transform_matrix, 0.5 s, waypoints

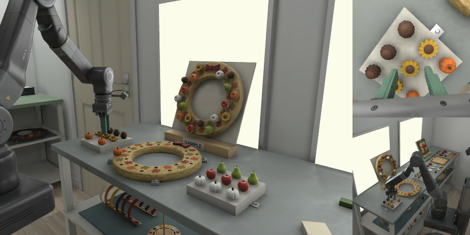R 532 15 69, 0 0 -100, -86 -52 1, 47. Base. Camera -280 -783 384, 85 48 -23, 49 -87 0
matrix: 0.517 -0.856 -0.005 0.532 -0.856 -0.517 -0.004 0.015 0.001 0.006 -1.000 0.069; gripper: 0.047
base: 0.000 0.000 0.000

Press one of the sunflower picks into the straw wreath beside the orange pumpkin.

matrix: 0.518 -0.856 -0.001 0.533 -0.856 -0.518 0.000 0.016 0.000 0.001 -1.000 0.067
